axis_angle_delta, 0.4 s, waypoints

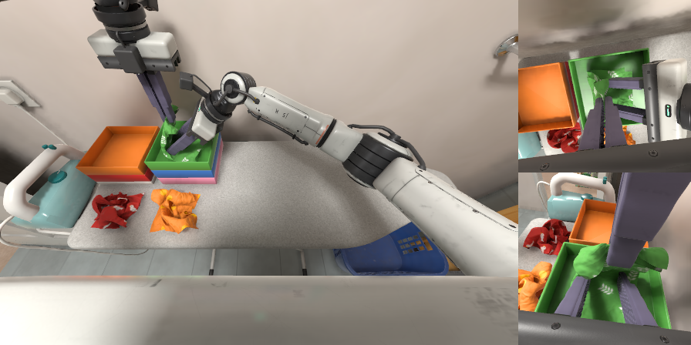R 498 242 981, 0 77 -63, 100 0 0, 44. L 506 227 1071, 0 5 -100, 0 -100 -5, 3. Base. Head 0 55. Camera 142 0 1343, 57 0 -82, 0 -100 0

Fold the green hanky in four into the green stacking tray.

right position: 0.0 -0.1 -0.3; rotation: -0.99 -0.13 -0.11 0.6; gripper: 4.3
left position: 0.0 -0.9 -0.4; rotation: 1.00 0.08 -0.03 1.9; gripper: 0.0
base: 0.0 0.0 0.0
head: -0.1 -0.1
